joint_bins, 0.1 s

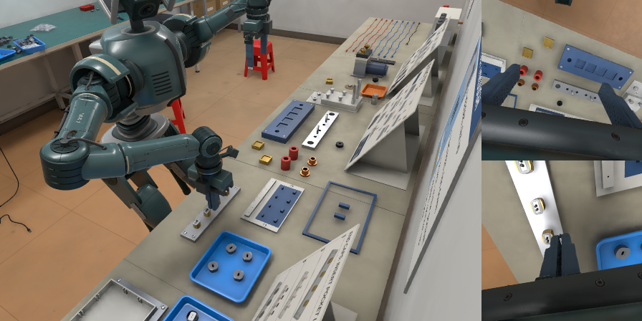R joints 91 63 -103 121 -96 79 -25, 380 -258 61, 0 1 -100, 99 -13 0, 3. L joints 120 47 -85 115 121 -105 73, 345 172 322, 0 0 -100, 0 100 0, 110. Torso joints 356. Base. Camera 740 -846 725, -33 73 -60, 92 40 -3

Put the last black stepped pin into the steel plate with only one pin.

128 142 128 132 127 129 119 12 128 128 128 128 128 128 128 255 128 128 128 128
